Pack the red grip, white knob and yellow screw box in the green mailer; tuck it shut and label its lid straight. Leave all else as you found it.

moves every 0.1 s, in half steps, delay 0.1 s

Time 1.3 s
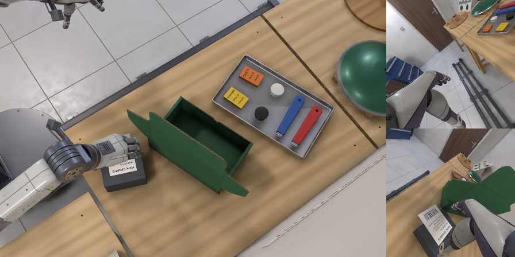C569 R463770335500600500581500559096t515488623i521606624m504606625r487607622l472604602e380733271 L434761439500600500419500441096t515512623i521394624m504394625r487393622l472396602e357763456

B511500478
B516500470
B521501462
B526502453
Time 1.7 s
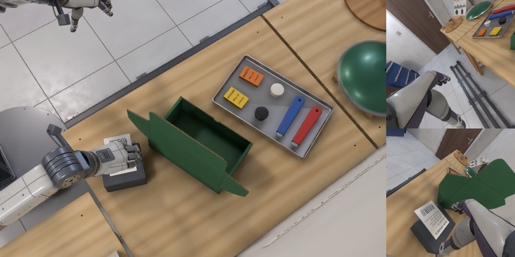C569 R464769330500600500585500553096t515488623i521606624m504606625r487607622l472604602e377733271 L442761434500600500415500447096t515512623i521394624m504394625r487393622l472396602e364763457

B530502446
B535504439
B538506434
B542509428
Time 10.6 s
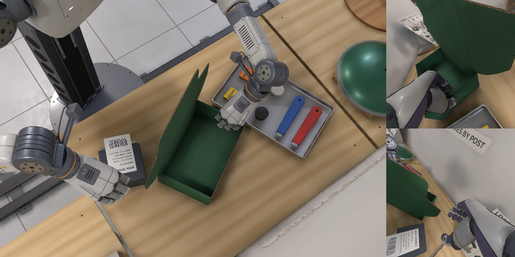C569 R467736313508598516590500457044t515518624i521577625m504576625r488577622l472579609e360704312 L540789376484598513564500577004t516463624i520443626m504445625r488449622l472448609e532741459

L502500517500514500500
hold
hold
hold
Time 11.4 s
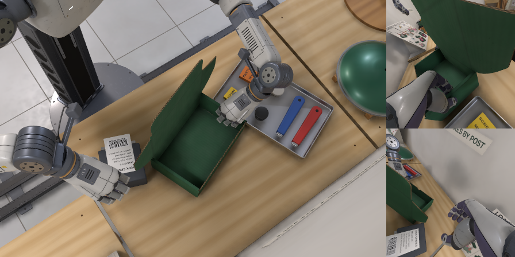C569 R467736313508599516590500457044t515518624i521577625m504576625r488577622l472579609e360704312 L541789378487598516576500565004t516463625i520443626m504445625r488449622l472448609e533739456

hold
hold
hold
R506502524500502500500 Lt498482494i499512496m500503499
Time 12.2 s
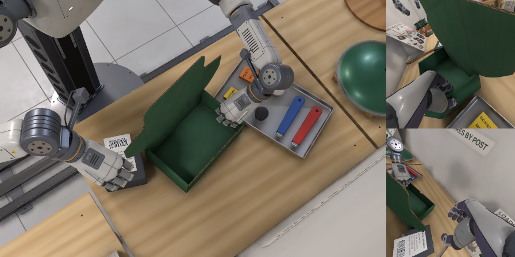C569 R470735323508598515588500453044t515518624i521577625m504576625r488577622l472579609e364709311 L541788378487598516577500563008t516466625i522442626m504444626r487447622l472448609e533738455

R511506553500506500500 L511428505500494500500t500515499i500483499m500486500r500481500l500482500
R504508530 L525420515501484498500t500525499i499478499m500474500r500470500l500473501
L539436525501472498500t500524499i500476499l500475501e525478546
R499500502 L553466533499464498500m500483500l500482499
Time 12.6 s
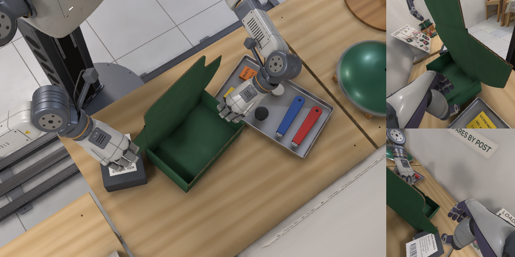C569 R472736331509598515586500450044t515518624i521577625m504576625r488577622l472579609e373718309 L544776380486598515573499569046t515484625i521422626m504424626r487423623l472424611e536735458

L559498536498462499500i500493500r500492499l501491498
L562526539498462499500
L562536537499462498500
L563544542499462496500
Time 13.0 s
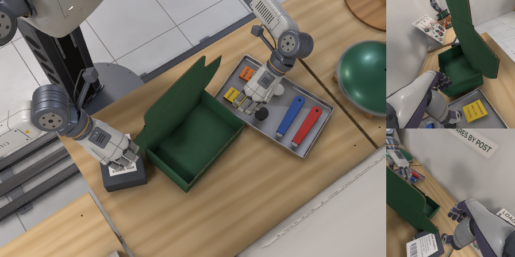C569 R472736332509598515587500450044t515518624i521577625m504576625r488577622l472579609e373718310 L556776387484598510553500585067t515495624i521412625m504412626r487412622l473413610e538734468

L569546545499462496500
L575544551499462496500
L579536554498462493500l499497499
L579522552498462493500
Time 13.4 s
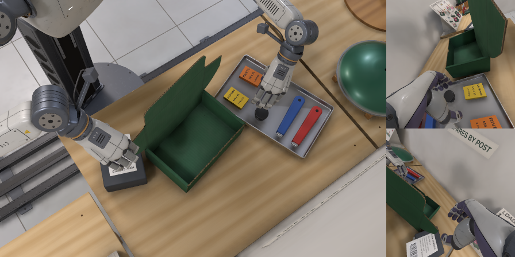C569 R472736332509598515587500450044t515518624i521577625m504576625r488577622l472579609e373718310 L569784395484599505529499596068t515495624i521412626m504412626r487411621l473413610e537737477

L573514544500462494500
L558524532499468496500
L542538522499478496500
L522534512
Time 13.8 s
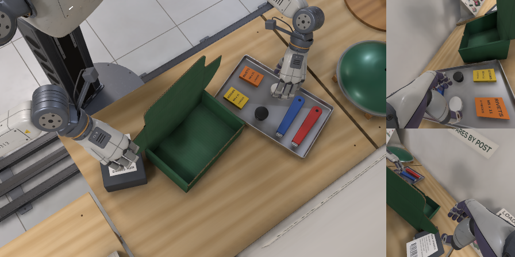C569 R472736332509598515587500450044t515518624i521577625m504576625r488577622l472579609e373718310 L583789403487599501506500600068t515495624i521412626m504412626r487411621l473412610e537737484

L508514502500496500500
hold
hold
hold
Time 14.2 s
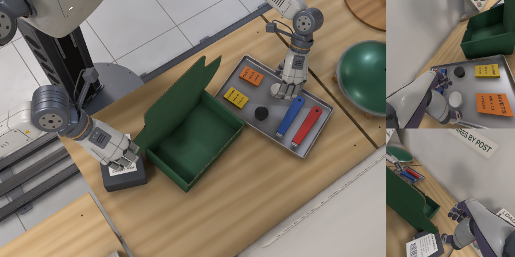C569 R472736332509598515587500450044t515518624i521577625m504576625r488577622l472579609e373718310 L584792404487599501503500600068t515495624i521412626m504412626r487411621l473412610e536738484

hold
L502516499t500493501i500504500m500505500r500505500l500502500
L502530499l500502500
L501538498i500505500m500505500r500505500l500501499
L501532498t500497500i500505500m500506500r500505500l499498499
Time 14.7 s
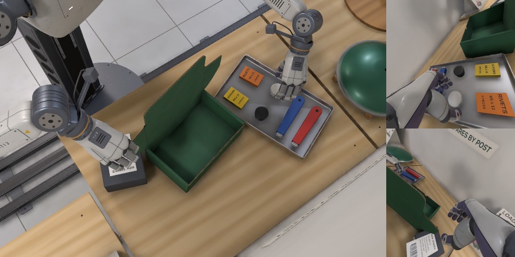C569 R472736332509598515587500450044t515518624i521577625m504576625r488577622l472579609e373718310 L585795404487599501503500600059t515490625i521415626m504416626r487415621l473416611e536739482

L501528498t500498500i500505500m500506500r500505500l499497498
L500522500t500497500i500505500m500506500r500505500l499496498
L500514500t500497500i500505500m500506500r500505500l499492498
Lt500496500i500505500m500506500r500505500
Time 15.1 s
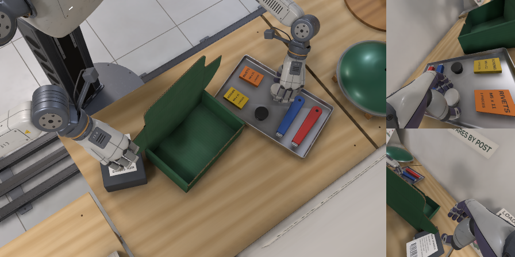C569 R472736332509598515587500450044t515518624i521577625m504576625r488577622l472579609e373718310 L585800404487599501503500600050t515486625i521421626m504423626r487421621l474418611e535740480

Lt500496500i500505500m500506500r500505500
Lt500495500i500506500m500506500r500505500
Lt500495500i500506500m500506500r500505500
Lt499495500i500506500m500506500r500505500
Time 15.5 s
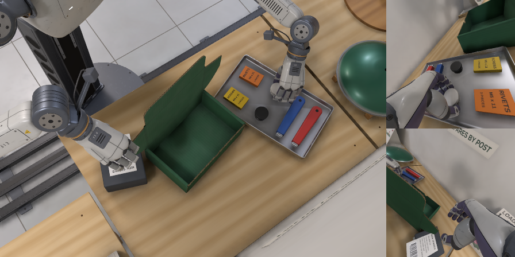C569 R472736332509598515587500450044t515518624i521577625m504576625r488577622l472579609e373718310 L585801404487599501503500600038t516482625i521427626m504430626r487427621l472410609e535741480

Lt500497499i500502499m500502499r500508500l500499500
Lt500491498i500503499m500502498
Lt501485497i499505499m500503498
L500496500t501484497i499507499m500505499
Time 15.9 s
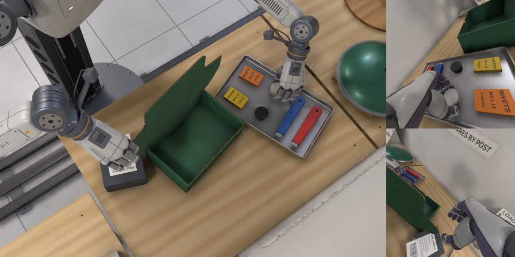C569 R472736332509598515587500450044t515518624i521577625m504576625r488577622l472579609e373718310 L585801404487599501503500600035t515481625i521430625m504432626r487435622l472410609e535741480

L496478499500504500500t501486497i499508498m500506498r500501500
L486458496500508500500i500509498m501507498r500501500e510484517
L467448491500520500500
L448452486501532502500
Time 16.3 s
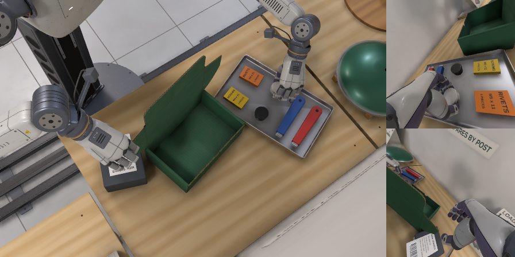C569 R472736332509598515587500450044t515518624i521577625m504576625r488577622l472579609e373718310 L584797403487599501505500600032t516478624i521430625m504432626r488437621l472410609e535740481

L437464481503540505500
L436474477503542505500t500490498i499506499
L436480475503542505500t500488498
L439478473501542504500t500490498l500499500
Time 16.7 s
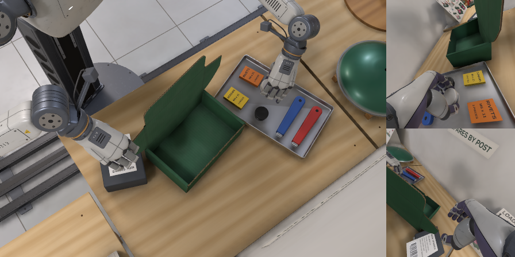C569 R472736332509598515587500450044t515518624i521577625m504576625r488577622l472579609e373718310 L573789400486599506529499596030t516477624i521432625m504433625r488437621l472410609e537738481

L439470471501542502500t499492499i500504499m500505499
L440462468501542502500
L442452462503542503500
L440450459503542503500l500501500
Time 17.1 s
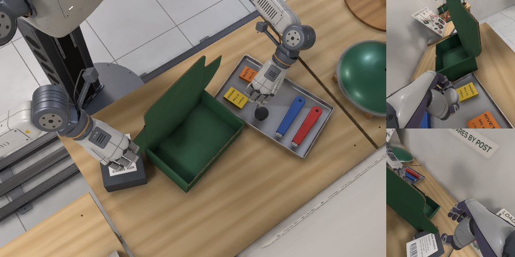C569 R472736332509599515587500450044t515518624i521577625m504576625r488577622l472579609e373718310 L561784395487599510555498584031t515478624i521432625m504433626r488437621l472410609e537737475

L439454457501542502500
L435462456501542502500
L431474457501542502500t501490498i500504499l500501500
L428484458502542501500
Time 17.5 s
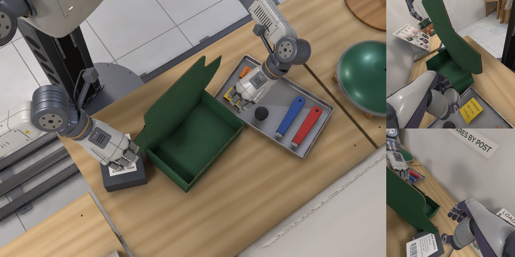C569 R472736332509599515587500450044t515518624i521577625m504576625r488577622l472579609e373718310 L549775387489598515576498565031t515478624i521432625m504433626r488437621l472411609e538734464

L422498458502542501500
L422506460504542501500t500492498l500501500
L423522463504540501500e482494443
L432530467502534501500e488488451
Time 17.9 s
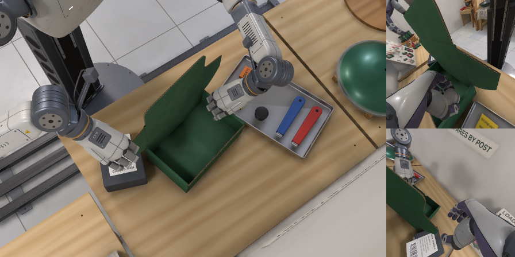C569 R472736332509599515587500450044t515518624i521577625m504576625r488577622l472579609e373718310 L534774379494598519591498540030t516478624i521432625m504433626r488437621l472412609e535733452

L458524480500522500500e493490471
L484508491t500490499i499505499m500505498l500501500
L498502499
hold
